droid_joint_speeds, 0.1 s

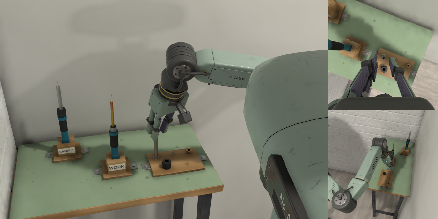R joints 24 96 -76 117 -95 90 -121, 639 289 114, 27 19 -94, 57 -82 0, 27. Torso joints 613. Base. Camera -206 294 692, 85 -2 -52, -1 -100 2

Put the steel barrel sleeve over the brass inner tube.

[-0.01, -0.03, -0.06, 0.00, -0.05, -0.03, 0.00, 0.77, -0.001, 0.000, 0.000, 0.00]
